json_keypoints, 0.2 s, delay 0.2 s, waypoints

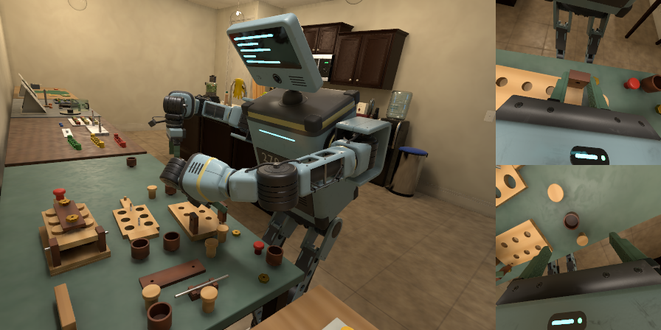R 352 -376 170, -1 0 -100, -28 -96 0, 110. L 351 -29 92, -74 7 -67, 10 99 -1, 35. Base. Camera 831 620 512, -64 -71 -31, -76 64 10
{"right": {"points": [352.7, -375.8, 290.5, 369.9, -313.4, 170.4, 334.0, -438.3, 170.6]}, "left": {"points": [440.0, -37.9, 171.7, 353.8, -1.9, 91.6, 348.1, -56.2, 91.9]}, "base": [0.0, 0.0, 0.000]}

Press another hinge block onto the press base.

{"right": {"points": [352.3, -376.5, 291.1, 369.4, -313.2, 171.4, 335.1, -438.6, 170.8]}, "left": {"points": [439.3, -36.3, 168.6, 351.8, -17.2, 88.1, 349.7, -37.8, 88.2]}, "base": [-0.8, -0.6, -0.001]}
